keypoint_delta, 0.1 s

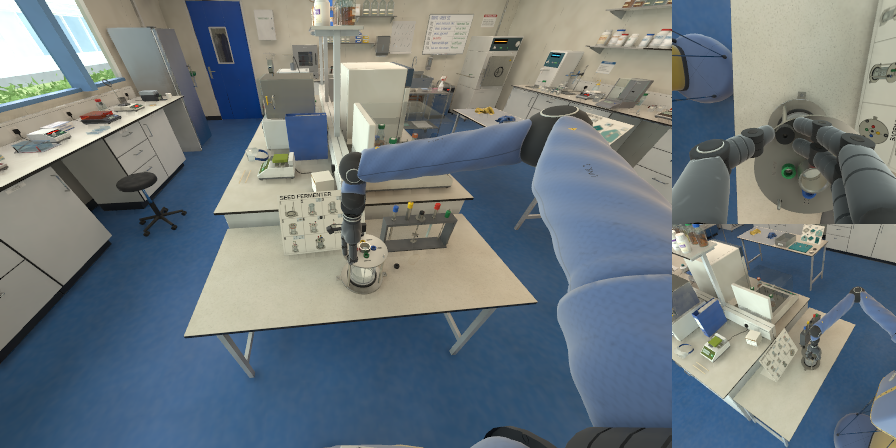R 51 642 571, 0 100 0, -11 0 99, 24, tips 0 -24 177, 15 21 177, -15 23 178. Base. Camera 1645, 0 65 76, 100 0 0

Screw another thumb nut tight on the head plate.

R500500500501500494500500505t500497500i500503501m500503500
